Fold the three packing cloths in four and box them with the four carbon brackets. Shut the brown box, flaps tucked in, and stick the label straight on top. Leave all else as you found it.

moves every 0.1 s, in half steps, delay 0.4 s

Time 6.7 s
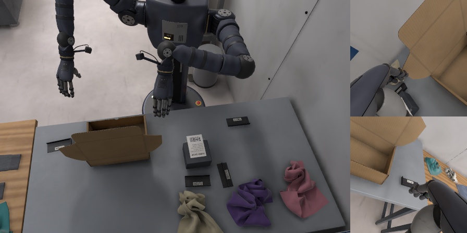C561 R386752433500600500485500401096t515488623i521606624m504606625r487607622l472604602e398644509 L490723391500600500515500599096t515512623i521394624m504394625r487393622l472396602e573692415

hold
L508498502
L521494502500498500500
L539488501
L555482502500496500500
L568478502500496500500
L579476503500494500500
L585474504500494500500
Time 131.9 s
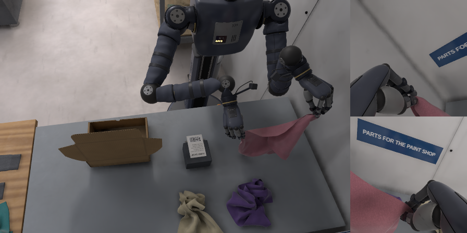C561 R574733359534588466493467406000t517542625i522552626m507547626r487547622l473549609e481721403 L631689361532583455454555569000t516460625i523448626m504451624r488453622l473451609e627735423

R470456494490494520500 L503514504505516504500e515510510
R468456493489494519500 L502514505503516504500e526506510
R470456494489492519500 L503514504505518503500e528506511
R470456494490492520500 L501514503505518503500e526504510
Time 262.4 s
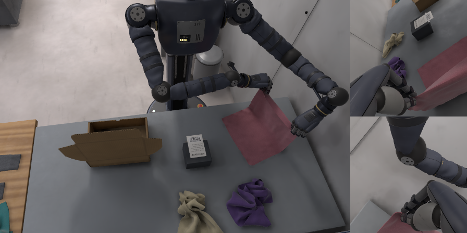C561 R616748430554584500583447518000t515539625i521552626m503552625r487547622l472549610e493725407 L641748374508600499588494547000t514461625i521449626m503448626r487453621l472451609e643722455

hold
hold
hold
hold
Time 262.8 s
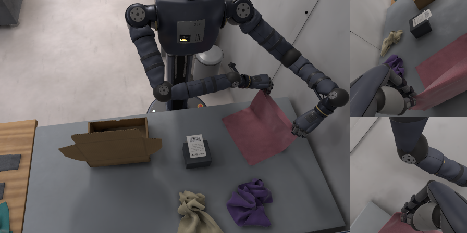C561 R617749431554584501583447518000t515539625i521552626m503552625r487547622l472549610e494726407 L641749374508600500588493547000t514461625i521449626m503448626r487453621l472451609e643722455

hold
hold
hold
hold
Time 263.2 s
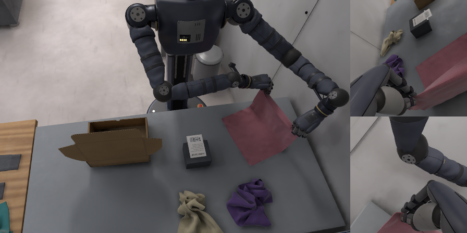C561 R617749431554584501583447518000t515539625i521552626m503552625r487547622l472549610e494726407 L642749374508600500588493547000t514461625i521449626m503448626r487453621l472451609e643722455

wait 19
R495504497502500501500 L495504497
R489510495501500503500 L489510495
R482516491501500507500 L482516491502500501500
R477520489502500510500 L477520489
R471524486504500511500 L471526486501500503500
R469528485503500512500 L468530484
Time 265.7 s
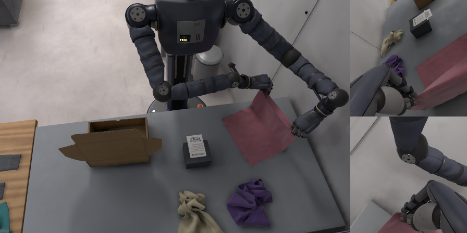C561 R617750430553585502583447518000t515539625i521552626m503552625r487547622l472549610e494726407 L641750374508600500588493547000t514461625i521449626m503448626r487453621l472451609e643722455

R468530484502500514500 L468532484501500503500
R468530484502502514500 L468530484
R466530483503502512500 L468530484499500502500
R466530483503500512500e478504496 L465530485499500502500
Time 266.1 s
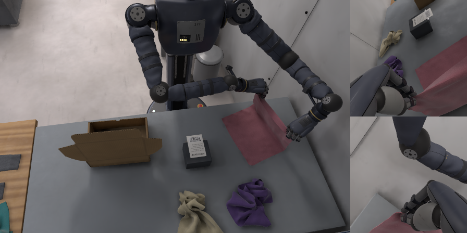C561 R611755428547588503587453517000t515539625i521552626m503552625r487547622l472549610e490724405 L636754371507600501588494547000t514461625i521449626m503448626r487453621l472451609e641724453

R468530484503500512500e479514501 L467532486501500503500
R467530486502500514500e482510500 L468532484501500503500
R468532484500500513500 L468532484498500504500
R469532485500500513500 L469532485498500504500
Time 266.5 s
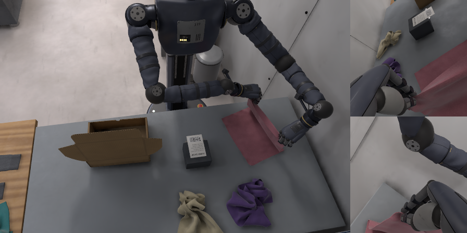C561 R604761424538592504591462516000t515539625i521552626m503552625r487547622l472549610e486723403 L629761368505600501588495547000t514461625i521449626m503448626r487453621l472451609e638728451

R469534485498500513500 L469532485498500504500
R469532485497500514500 L469530485498500504500
R469532487497500514500 L468532484496500505500
R469532485497500514500 L469532485496500505500
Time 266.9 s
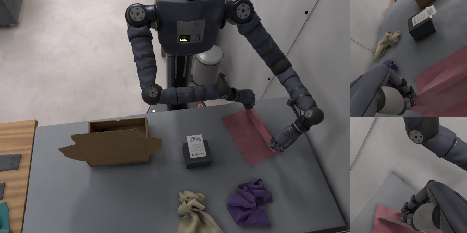C561 R597768421529595505594470515000t515539625i521552626m503552625r487547622l472549610e482724403 L622768365503600501588497547000t514461625i521449626m503448626r487453621l472451609e634731449

R469534485497500514500 L469532485498500504500
R469534485497500514500 L469532485498500504500
R470534488497500514500 L471532486497500505500
R473534487499500515500 L472534489
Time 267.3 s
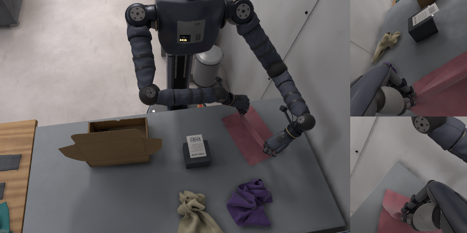C561 R590775418520598503597480516000t515539625i521552626m503552625r487547622l472549610e479723402 L615775361500600499588501547000t514461625i521449626m503448626r487453621l472451609e630735447

R478534489497500514500 L478534489496500503500
R486532493497500512500 L484532492
R492524498498500508500 L491524496500500500500
R494518499499500506500 L495518497
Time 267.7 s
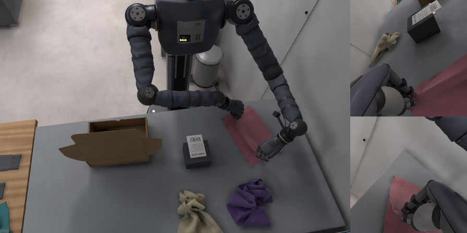C561 R583783414509600502598490516000t515539625i521552626m503552625r487547622l472549610e478723401 L608782358496600498588504547000t514461625i521450626m503448626r487453621l472451609e625737446

L496508498
hold
L500500500
hold
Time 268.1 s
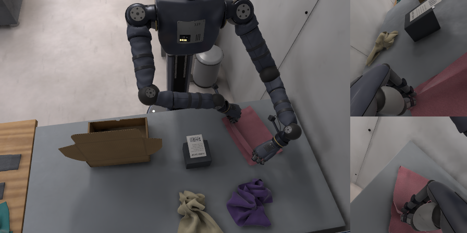C561 R580789413502600500599498516000t515539625i521552626m503552625r487547622l472549610e478724402 L605788357496600498588505547000t514461625i521450626m503448626r487453621l472451609e622739444

L500500500
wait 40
R494508499 L495504497501500498500
R490514497 L490512493502500496500
R488518497 L492518494503500495500
R491518496e496500500 L497520496504500493500
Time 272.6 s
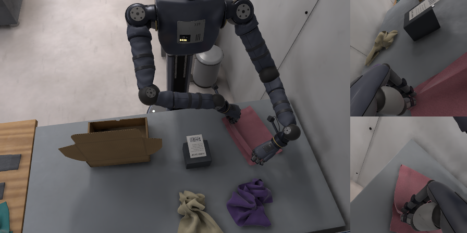C561 R580790413501600500599499516000t515539625i521552626m503552625r487547622l472549610e479724402 L605789357496600498588505547000t514461625i521450626m503448626r487453621l472451609e621740444

R495512497 L500514500
hold
hold
hold
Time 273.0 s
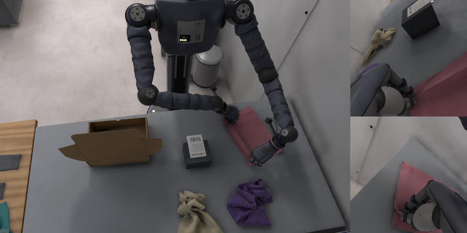C561 R578793412501600500599499516000t515539625i521552626m503552625r487547622l472549610e478725402 L604792356499600499588501547000t514461625i521449626m503448626r487453621l472451609e620740443

R497500501
Rt505536482i498479490m501491495r500501500l500501500 Lt505465483i497520491m501510495r500499500l500499500
R497500501t503518492i500495498m501502499r499511501l498506501 L499500497t503482492i499503498m501498498r499491501l498491502
R496502498t501490499i500515500m501514500r499522502l498523502 L497500496t501509499i500484501m501483500r498476502l498477502
R496502498t501476499i500524499m501525500r500529500l500531500 L495500497t501526499i500474500m501470501r500468501l500470500
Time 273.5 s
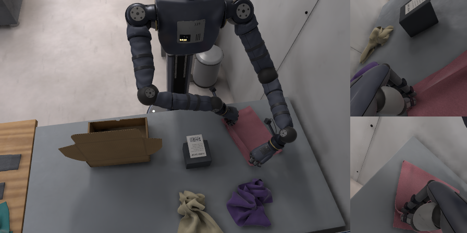C561 R578793412501600500599499516000t515539625i521552626m503552625r487547622l472549610e478724402 L604793356500600500588500547000t514461625i521449626m503449626r487453621l472451609e619740442

R496500498t500469500i499527498m500521500r501522499 L494502499t501531500i499474499m500475500r500480499
R496500498t499479500i499517499m500515500r501511498l502512498 Lt500521500i499484498m500486499r502491498
R495500497t499492500i500507500r501505499l501505499 L496500500t500506500i499492499m500497499r501495499l501495499
R495500497t500499500i500501500 L496500498i500497500
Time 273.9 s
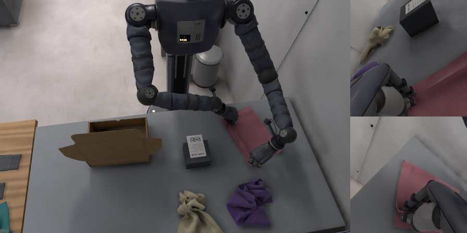C561 R577793412501600500599499516000t515541624i522556627m504557625r486558623l470557611e477724402 L604793356500600500588500547000t514460624i521446627m504444625r486444623l470442611e619739442

Rr500502500 L495500497l501498500
R496500498 L496500498
L496500498
hold
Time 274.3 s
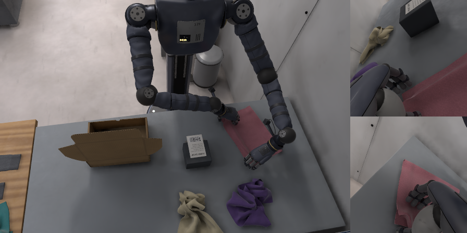C561 R577794412501600500599499516052t515513624i521580625m504579625r487579622l472581610e476725402 L603794356500600500588500547052t515488624i521422625m504419625r487423622l471419610e619740442

hold
hold
R498488499500502500500t500496500i500504500m500504500r500504500l501504500 L499486502t500504500i500496500m500496500r500496500l500496500
R498474499500504500500 L499470502500498500500
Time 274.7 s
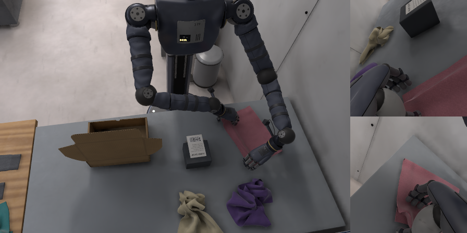C561 R576794411501600500599499516052t515513624i521581625m504580625r488581622l472583610e475725402 L602794355500600500588500547053t515487624i521419626m504420625r487419622l472417609e618740441

R499458497499506502500l500503500 L501452503500494500500
R501450494499508502500 L504442506500492500500
R503452488500512500500 L513444515502488501500
R506464483500516500500 L521456521501482503500
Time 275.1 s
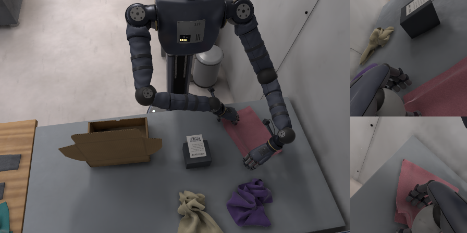C561 R576792411501600500599499515056t515511624i521583625m504582625r487583622l472585610e475724401 L602792355500600500588500547056t515488625i521417626m504418625r487417622l472414609e619740442

R507476481501520498500 L521470521500476504500
R507486486503524499500 L519484520499472506500
R506490487503526499500 L521490521499470506500
R507492486501526498500 L524490523499470506500
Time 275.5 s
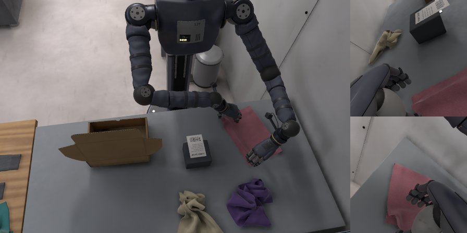C561 R576783409500600500600500508060t515509624i521584625m504584625r487585622l472587610e474720399 L604781357500600500584500554060t515490624i521416626m504416625r487415622l472413609e623739445

R508494484501526498500 L525490526499470506500
R509494482501526498500 L527490527501470507500
R510494480501526498500 L529490527502470505500
R509496478501526498500e510504503 L529490527500470504500
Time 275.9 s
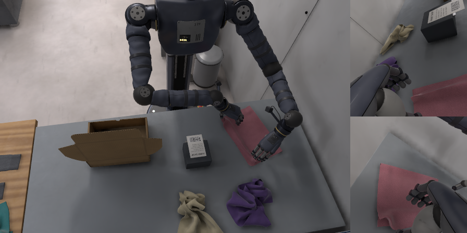C561 R577780406501600501600499493060t515509624i521584625m504584625r487585622l472587610e474720400 L607777361497600499573503568060t515490624i521416626m504416625r487415622l472413609e628741453

R511498478501526498500 L526490528499470506500
R510498480500526500500 L526490528499470506500
R511500483501526498500 L524494529499470506500
R511502481501528498500 L522498528499470506500
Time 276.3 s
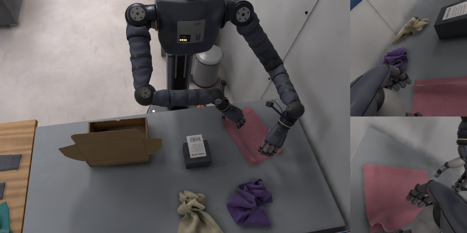C561 R579778402503600502596498474060t515509624i521584625m504584625r487585622l472587610e475723401 L613775367492600498556506583060t515490624i521416626m504416625r487415622l472413609e632743463

R512504479500528500500 L519502534502472510500
R513504478499528502500 L519506538503472512500
R514508476498530504500 L519512543503472512500
R516512477498530504500 L516516544502472514500
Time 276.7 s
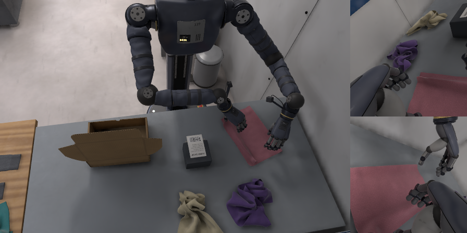C561 R582778398504600502589497455060t515509624i521584625m504584625r487585622l472587610e477724402 L619773373489599495536509593060t515490624i521416626m504416625r487415622l472413609e634744474

R518514477499530502500 L513518546502474514500
R518514477499530502500 L511520546502474514500
R518514477498530504500 L511520546502472514500
R516516477498530504500e542498514 L512520544502472514500
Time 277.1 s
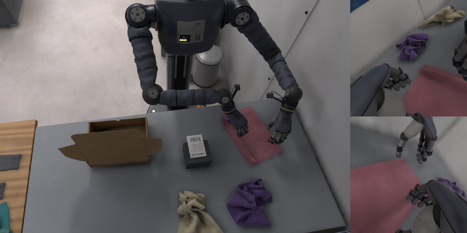C561 R585780392503600501576499435060t515509624i521584625m504584625r487585622l472587610e482727404 L623775382481598493512510599060t515490624i521416626m504416625r487415622l472413609e635746485

R515514478499526502500 L509518540503476512500
R514512480499522502500 L508514533501480512500
R510508485499518502500 L506512525500484509500
R506506492499512502500 L504508520502490505500
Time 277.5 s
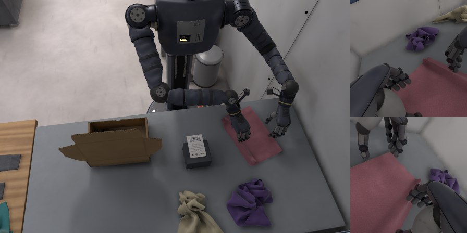C561 R589783387501600501560500420060t515509624i521584625m504584625r487585622l472587610e491729408 L625779391472595489490509599060t515490624i521416626m504416625r487415622l472413609e632748497

R502504496499506502500 L502504510501496503500
R501502498
hold
hold
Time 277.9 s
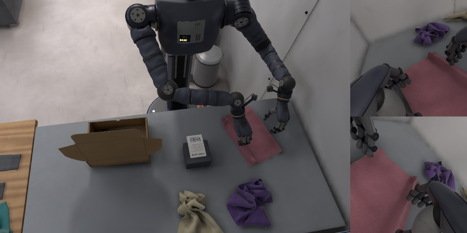C561 R591785384500600500547500412060t515509624i521584625m504584625r487585622l472587610e498729411 L627782398466593485476507597060t515490624i521416626m504416625r487415622l472413609e627751506

hold
hold
R502510501498502499500
R504522502
R505528504
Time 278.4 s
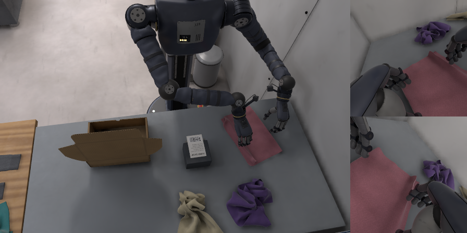C561 R591786383499600500545501411060t515509624i521584625m504584625r487585622l472587610e500728412 L627782398466593485475507597060t515490624i521416626m504416625r487415622l472413609e627751507

R505526503501502498500
R505524503
R504524502
R504516502
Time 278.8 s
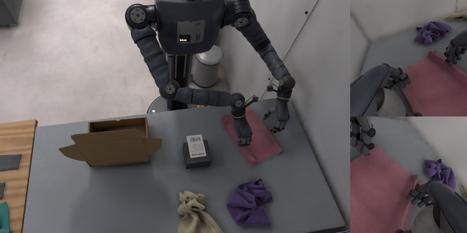C561 R592789384499600500545500410060t515509624i521584625m504584625r487585622l472587610e500729413 L627782398466593485475507597060t515490624i521416626m504416625r487415622l472413609e627751507

hold
hold
hold
hold
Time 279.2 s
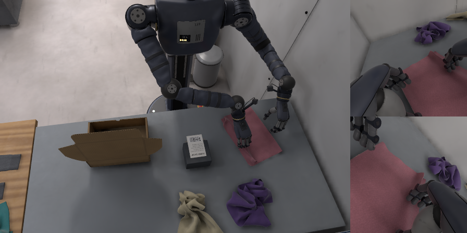C561 R593794384500600500544500410060t515509624i521584625m504584625r487585622l472587610e502732415 L627782398466593485475507597060t515490624i521416626m504416625r487415622l472413609e627751507

R498504499
R500506500
R499508502
R499508502
Rm500501500
hold
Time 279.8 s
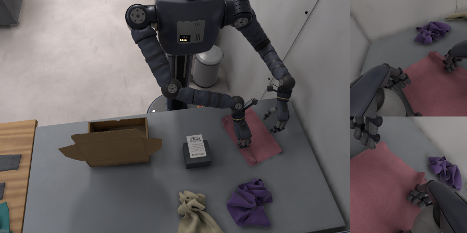C561 R593794384500600500544500410060t515509624i521584625m504584625r487585622l472587610e502732416 L627782398466593485475507597060t515490624i521416626m504416625r487415622l472413609e627751507

hold
hold
Rm500501501
L500500500
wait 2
Rt500506500i500495500m500495500r500495500l500496500
hold
Ri500495500r500495500
R498508499t501505500i500495500m500495500r500495500l500497500
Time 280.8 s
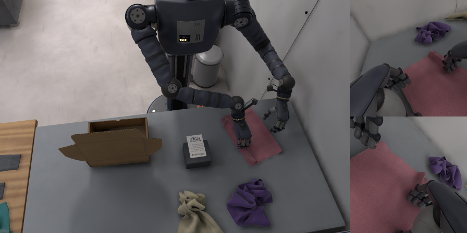C561 R593795384500600499544499410060t515509624i521585625m504584625r487585622l472587610e503732416 L627782399466593485475507597060t515490624i521416626m504416625r487415622l472413609e627751507

R498508499i500495500r500495500l500497500
Rt501505500i500495500m500496500r500495500l500497500
Ri500495500m500496500r500495500l500497500
Rt500505500i500495500m500496500r500495500l500497500
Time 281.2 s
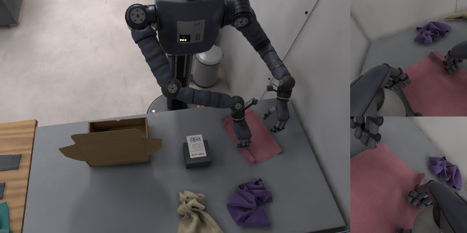C561 R593795384500600500544499410052t514513624i521580625m504580625r488579622l472583610e503732416 L627782399466593485475507597060t515490624i521416626m504416625r487415622l472413609e627751507

R498506499m500496500r500495500l500497500
Rt500505500i500495500m500496501r500495500l500497500
Rt500505500m500496501r500495500l500496500
R498508499t500505500i500495500m500496500r500495500
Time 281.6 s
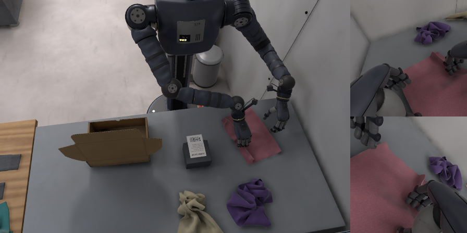C561 R593795384500600500544500410045t515515624i521574625m504575625r488573622l472579610e503732416 L627782399466593485475507597060t515490624i521416626m504416625r487415622l472413609e627751507

Rt500505500i500495500m500495500r500495500l500496500
R497508501t500505500i500495500m500495500r500495500l500495500
Rt501505500i500495500m500496500r500495500
Rt501505500i500495500m500496500r500494500l500495500
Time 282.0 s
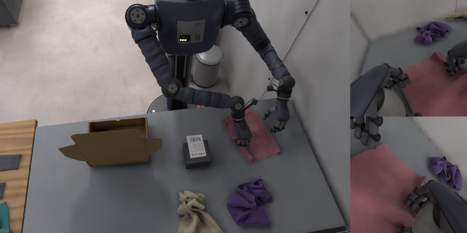C561 R593795384500600500544500410036t515519624i521570625m504570625r488567622l472574610e503732416 L627782399466593485475507597060t515490624i521416626m504416625r487415622l472413609e627751507

Rt501506500i500495500m500496500r500494500l500494500
Rt500506500i500495500m500496500r500494500l501494500
Rt500506500i500494500m500496500r500494500l501494500
Rt500507500i500494500m500496501r500494500l500494500
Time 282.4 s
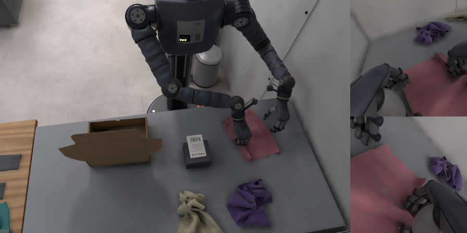C561 R593795384501600500544500410028t514522624i521565625m504565625r488561622l472570610e503732416 L627782399466593485475507597060t515490624i521416626m504416625r487415622l472413609e627751507

Rt500508499i500493499m500496500r500494500l500494500
Rt500508499i500492499m500495500r500495499l500494500
Rt501508500i500493500m500495500l500494500
Ri500494500m500495500l500494499
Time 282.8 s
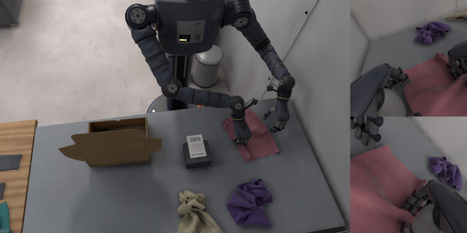C561 R593795384501600500544500410019t515526625i521560626m504560625r487553622l473562610e503732416 L627782399466593485475507597060t515490624i521416626m504416625r487415622l472413609e627751507

Rt501507500i500494499m500495500l500494499
Rt501509499i500495498m500495500
R499508497t501504499m500495500
Rt502517495i499492497m500496498
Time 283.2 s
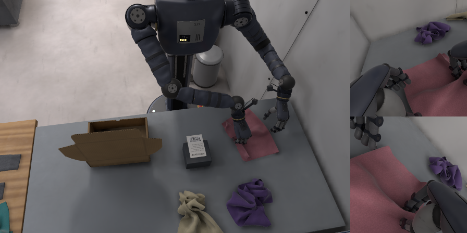C561 R593795384501600500544500410006t514532625i521553626m504554625r487547621l472554610e503732416 L627782399466593485475507597060t515490624i521416626m504416625r487415622l472413609e627751507

R496508498t504529489i498485494m501494496
Rt505539481i497480490m501492494
Ri497480490
R498508499m501491495
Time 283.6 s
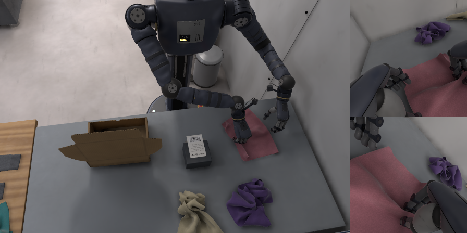C561 R594795384500600500544500410002t514533626i521550625m504550626r487547621l472549609e503732416 L627782399466593485475507597060t515490624i521416626m504416625r487415622l472413609e627751507

hold
Rt505537482
Rr500499500
R498510499
hold
R498508499
hold
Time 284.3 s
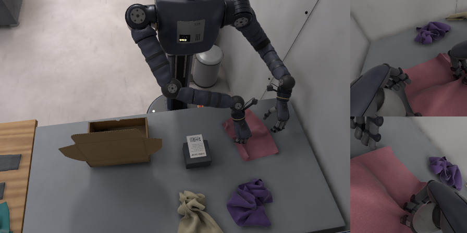C561 R593795384500600500544500410000t515536625i522550625m504551625r487548621l472549609e503732416 L627782399466593485475507597060t515490624i521416626m504416625r487415622l472413609e627751507

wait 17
R498508499499500497500 L499504497502498496500t500498500r500504500l500504500
R496508498499498493500 L497506496503496495500t500491500i500504500m500502500
R496506498499498488500 L495508497506496492500t500497500i500503500m500503500r500503500l500502500
R495504497499496484500 L494510495508496488500t500494500i500503500l500501500
R495502497500496482500 L492510494507494486500t501485498i500508499m500506499
R495500497499496479500 L492512494508492484500t500502500i500501500m500501500
R495500497498494477500 L491516496511492483500
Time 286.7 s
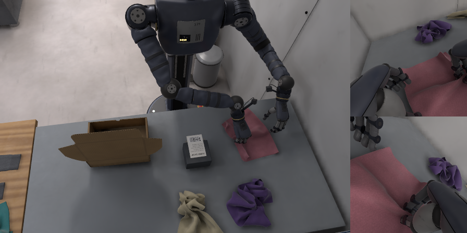C561 R593795384503600499545498410000t515536625i522550625m504551625r487548622l472549609e501733416 L627782398468594485474506596057t515488625i521416626m504416625r487418622l472416610e626751507

R496500500498494477500 L492516494511494483500
R496500500498494477500 L492522494508494484500
R496500500498496477500 L493528496508496484500t500501500
R496500500499496479500 L492528498506498487500
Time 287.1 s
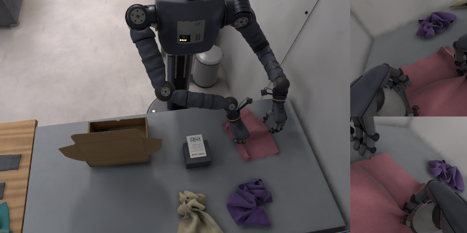C561 R593794384515599499546492412000t515536625i522550625m504551625r487547622l472549609e494736414 L626785398478597490470504595040t516477624i521423625m504421625r487419622l472417610e625753505

R496502500497498483500e476512504 L495526497505498489500
R498504499498498486500 L496522498504498491500
R500504500500498491500 L496516498
R498504499500498496500 L498508499501500498500
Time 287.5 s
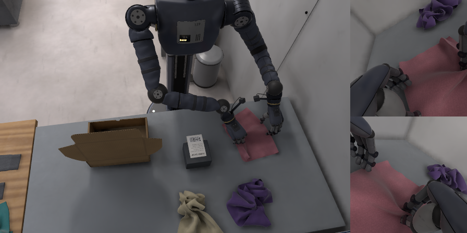C561 R593794384529596498548483414000t515536625i522550625m504551625r487547622l472549609e486740414 L625789397489599495467501594052t515487625i521420626m504419625r487419622l472417610e622755501

hold
hold
hold
hold
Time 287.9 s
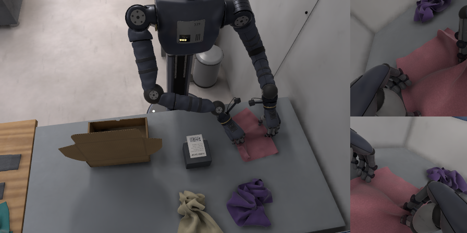C561 R593793384541591497547476415000t515536625i522550625m504551625r487546621l472549609e482742415 L624794397496600498465501594052t515487625i521420626m504420625r487419622l472417610e620757500

L502504501
L502506501m500500501
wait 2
L499504497
Lm500499500
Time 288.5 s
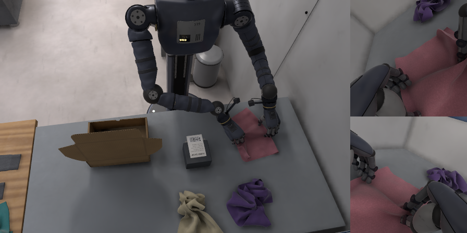C561 R593793384541591497548476416000t515536625i522550625m504551625r487547621l472549609e481742415 L624794397497600498466501594052t515487625i521420626m504420625r487419622l472417610e620757500

L500506500
L500506500
hold
Lm500498501
